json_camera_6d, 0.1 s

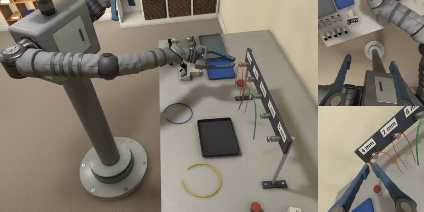R 327 -196 1137, 99 16 1, -15 96 -24, 11. L -152 -413 1090, 11 69 71, -44 68 -59, 124. Camera 1752, -11 -69 -71
{"right": {"position": [0.327, -0.196, 1.137], "rotation": [0.047, -0.238, -0.970, -0.153, 0.958, -0.243], "gripper": 0.011}, "left": {"position": [-0.152, -0.413, 1.090], "rotation": [0.893, 0.251, -0.374, -0.438, 0.677, -0.591], "gripper": 0.124}}

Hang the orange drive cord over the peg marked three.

{"right": {"position": [0.348, -0.194, 1.137], "rotation": [0.047, -0.239, -0.970, -0.159, 0.957, -0.243], "gripper": 0.011}, "left": {"position": [-0.152, -0.413, 1.090], "rotation": [0.893, 0.251, -0.374, -0.438, 0.677, -0.592], "gripper": 0.124}}
